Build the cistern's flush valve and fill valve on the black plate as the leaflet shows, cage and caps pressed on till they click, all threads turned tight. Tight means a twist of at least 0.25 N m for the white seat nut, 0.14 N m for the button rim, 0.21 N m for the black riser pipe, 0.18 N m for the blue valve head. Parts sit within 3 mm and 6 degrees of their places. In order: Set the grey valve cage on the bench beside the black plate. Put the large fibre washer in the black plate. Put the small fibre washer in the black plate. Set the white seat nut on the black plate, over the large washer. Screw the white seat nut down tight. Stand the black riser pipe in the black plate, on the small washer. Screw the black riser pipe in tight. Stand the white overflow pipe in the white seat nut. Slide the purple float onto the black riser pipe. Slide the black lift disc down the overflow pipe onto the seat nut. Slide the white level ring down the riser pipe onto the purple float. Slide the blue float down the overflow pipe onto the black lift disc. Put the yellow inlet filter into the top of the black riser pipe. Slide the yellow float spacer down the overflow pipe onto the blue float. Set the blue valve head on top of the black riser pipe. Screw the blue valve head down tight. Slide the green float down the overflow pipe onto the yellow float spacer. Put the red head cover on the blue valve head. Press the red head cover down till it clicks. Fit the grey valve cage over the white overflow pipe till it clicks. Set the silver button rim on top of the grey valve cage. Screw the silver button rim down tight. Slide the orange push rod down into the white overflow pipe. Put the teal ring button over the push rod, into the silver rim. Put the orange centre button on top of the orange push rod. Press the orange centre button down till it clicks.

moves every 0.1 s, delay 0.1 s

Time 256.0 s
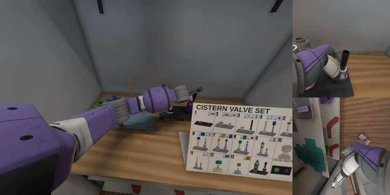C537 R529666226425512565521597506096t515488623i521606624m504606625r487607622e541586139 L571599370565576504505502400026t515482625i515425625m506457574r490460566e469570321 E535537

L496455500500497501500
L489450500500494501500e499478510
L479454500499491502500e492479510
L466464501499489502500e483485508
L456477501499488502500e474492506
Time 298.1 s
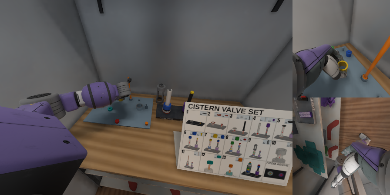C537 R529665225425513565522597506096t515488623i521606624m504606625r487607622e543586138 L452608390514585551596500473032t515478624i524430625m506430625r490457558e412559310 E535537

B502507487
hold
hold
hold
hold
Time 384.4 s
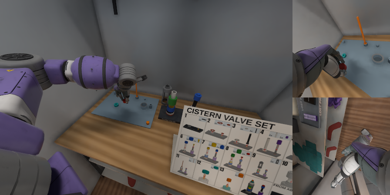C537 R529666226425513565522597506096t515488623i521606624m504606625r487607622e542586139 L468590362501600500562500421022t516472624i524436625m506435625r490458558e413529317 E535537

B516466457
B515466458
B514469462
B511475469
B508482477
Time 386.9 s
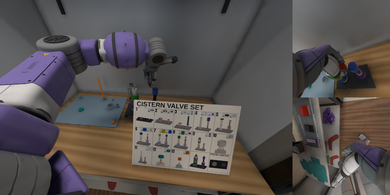C537 R529666226425512565521597506096t515488623i521606624m504606625r487607622e541586140 L507571375500600499522499402022t516472624i524436625m506435625r490458558e440520328 E535537

L500500500
hold
hold
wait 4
L499500500
hold
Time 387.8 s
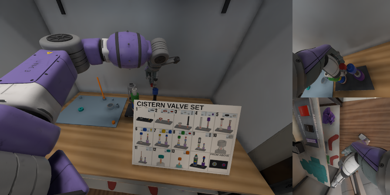C537 R529666226425512565521597506096t515488623i521606624m504606625r487607622e541586140 L508571375501600500522500402022t516472624i524436625m506435625r490458558e441519328 E535537

L499500500
hold
hold
L505503501500500502500
L511506501501500504500
L513508501502501504500
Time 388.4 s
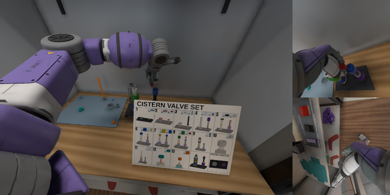C537 R529666226425512565521597506096t515488623i521606624m504606625r487607622e542586140 L509571375499600500522500402022t516472624i524436625m506435625r490458558e442519328 E535537

L510507501502500504500
L505504501
hold
hold
hold
L500502500
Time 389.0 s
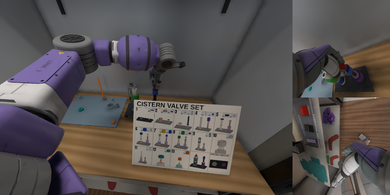C537 R529666226425512565521597506096t515488623i521606624m504606625r487607622e541586140 L513574376494600502522503402022t516472624i524436625m506435625r490458558e448520329 E535537

L500504500
L500506500
L500506501
L500506501
L500506500
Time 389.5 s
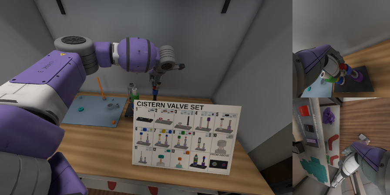C537 R529666226425512565521597506096t515488623i521606624m504606625r487607622e541586140 L513576376494600502522503402022t516472624i524436625m506435625r490458558e448521329 E535537

hold
hold
L500500500
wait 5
Lt500496499i499502500m500503499
L499500500t500499500i500501500m500501500
Lt500501500i500499500m500499500
Lt500502500i500498500m500498500
Lt500502500i500497500m500497500
Lt500503500i500497500m500497500
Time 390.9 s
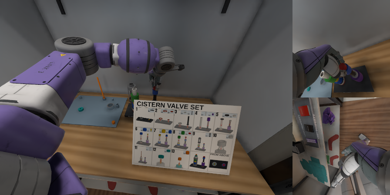C537 R529666226425512565521597506096t515488623i521606624m504606625r487607622e541586140 L512577376494600502522503402025t516473624i524434625m506434625r490458558e448521330 E535537

Lt500506500i500494500m500493500r500501503
Li500494500r500501505
Lt499504500r500502506
Lr500501505
hold
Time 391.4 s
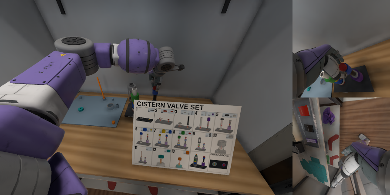C537 R529666226425512565521597506096t515488623i521606624m504606625r487607622e541586140 L512577376494600502522503402038t516479624i524427625m506426625r490459562e448521330 E535537

Lr500500502
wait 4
L501501500
hold
L501500500
hold
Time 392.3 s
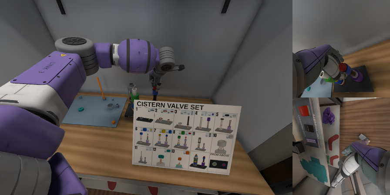C537 R529666226425512565521597506096t515488623i521606624m504606625r487607622e541586140 L513577376494600502522503402039t515480624i524427625m506426625r490460566e448521330 E535537

hold
L500492500t500497500i500501500m500502500
L500486500500501499500t500495500i500504500m500505500
L498489501499500496500t500495500m500505500
L497497502498500495500t500495500i500504500m500505500
L498501502498500496500t500496500i500504500m500505500
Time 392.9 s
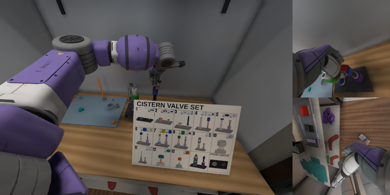C537 R529666226425512565521597506096t515488623i521606624m504606625r487607622e541586140 L513573376497600502521503402031t515476624i524430625m506430625r490460566e447520329 E535537

Lt500496500i500504500m500505500
L500500500t500496500i500504500m500505500
Lt500496500i500504500m500505500
Lt500496500i500504500m500505500
Lt500496500i500504500m500505500
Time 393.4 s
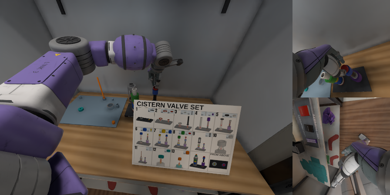C537 R529666226425512565521597506096t515488623i521606624m504606625r487607622e541586140 L512573376500600500521500402019t515470624i524435625m506437625r490460566e445521329 E535537

Lt500495500i500504500m500505500
Lt500495500i500504500m500505500
L500501500t500495500i500504500m500505500
L500503500t500495500i500505500m500506500
L500506500t500495500i500505500
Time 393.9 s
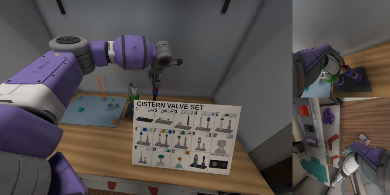C537 R529666226425512565521597506096t515488623i521606624m504606625r487607622e541586140 L512573376500600500521500402006t515464625i524441625m506445626r490460566e445521329 E535537

L500509499t499495500i500505500
L500512498t500496499i499502500m500502500
L500514497t500491497i499504499m500504499r500500498
L499516497t501486495i498506498m499507497r500500497
Lt501486494i499506497m499507496
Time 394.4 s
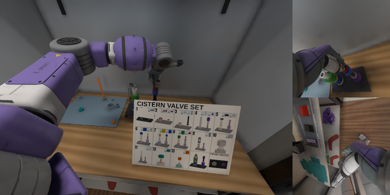C537 R529667226425512565521597506096t515488623i521606624m504606625r487607622e542586140 L513574376501600501521501402000t515458624i523447625m507449625r490460565e445522330 E535537

Lt501487495i499505498r500500497
Lr500500497
L499515500
L500502502500500500500t501489496m500505498r500500498
L500503501499500501500t501495498i499500499m500500499r500500501
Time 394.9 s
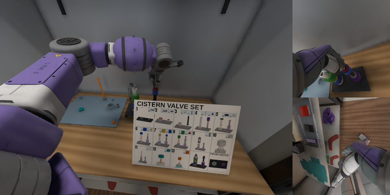C537 R529667226425512565521597506096t515488623i521606624m504606625r487607622e542586140 L513574376501600502521501402000t515456623i524448625m506451624r490460561e445522330 E535537

L499503500t500506500i500493500m500492500r500500504
L499497498499500501500t500513501i501489501m500487501r500500506
L499491499t499515501i501490501m500488501
L500491500i500493501m500493501
Lt500504500i500498500
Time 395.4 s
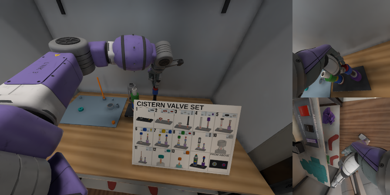C537 R529666226425512565521597506096t515488623i521606624m504606625r487607622e541586140 L512572375500600500521500402012t515466624i524439625m506439625r490460565e445521329 E535537

L500500500
hold
L499498501t500503500i500497500m500496500
L497490503t500508500i500491500m500491500
L491484508500499500500t500512500i500487500m500487500
L481490516500496500500
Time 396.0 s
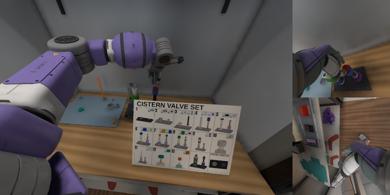C537 R529666226425512565521597506096t515488623i521606624m504606625r487607622e541586140 L512570376500600501521500402025t515473624i524434625m506433625r490460566e444520329 E535537

L471502525499494500500e487501498
L464510531499491500500e487504498
L462513533500490500500e490505499
L462514533501489500500
L461514534501488500500
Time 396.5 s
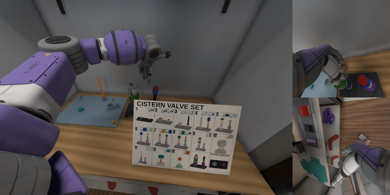C537 R529666226425512565521597506096t515488623i521606624m504606625r487607622e541586139 L498570388500600499533499405044t515483624i524423625m506423625r490460566e439521328 E535537

L462514533500489500500
L464513532500490500500
L466512529500491501500
L471510525501493501500
L478507519501496500500
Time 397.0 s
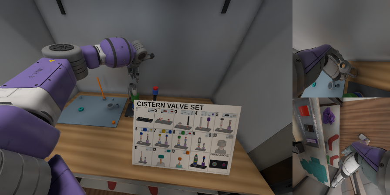C537 R529666226425512565521597506096t515488623i521606624m504606625r487607622e541586140 L478577405500600499550499414044t515483624i524423625m506423625r490460566e438526328 E535537

L484506514e502501501
L491503508500499500500
hold
hold
hold
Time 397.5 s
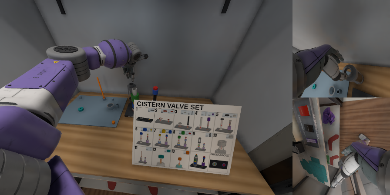C537 R529666226425512565521597506096t515488623i521606624m504606625r487607622e541586140 L471579411500600499554499416044t515483624i524423625m506423625r490460566e439527329 E535537

hold
L500508499
L500516498501500500500
L500521498
L500521499
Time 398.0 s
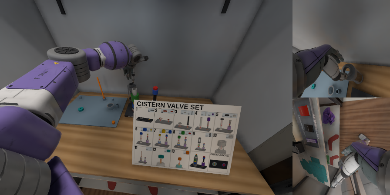C537 R529666226425512565521597506096t515488623i521606624m504606625r487607622e541586140 L471582411500600500554500416044t515483624i524423625m506423625r490460566e439528329 E535537

L500520499
L500515500
L500508500
hold
hold
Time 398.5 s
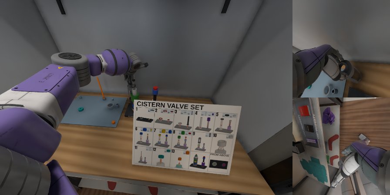C537 R529666226425512565521597506096t515488623i521606624m504606625r487607622e541586140 L471591410500600500554500416044t515483624i524423625m506423625r490460566e439532329 E535537

Lt500495500i500505500m500505500
hold
Li500505500m500505500
Lt500496500i500505500m500505500
Li500505500m500505500
Lt500497500i500505500m500505500
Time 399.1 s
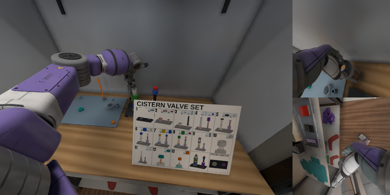C537 R529666226425512565521597506096t515488623i521606624m504606625r487607622e541586140 L471591410500600500554500416034t515478624i524429625m506429625r490460566e439532329 E535537

Lt500501500i500505500m500501500
Lt500495499i499502499m500502499
Lt501486497i499505498m500505498r500500497
Lt502478494i498508497m500509496
Lt502478494m500510496r500500497
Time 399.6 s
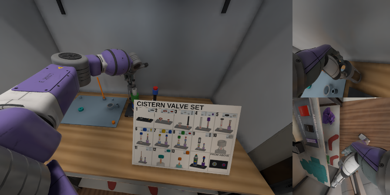C537 R529666226425512565521597506096t515488623i521606624m504606625r487607622e541586140 L471591410500600500554500416030t515477624i524433625m506432625r490460565e439532329 E535537

Li499510497r500500497
hold
Lr500500497
Li498510498r500499497
L500494500
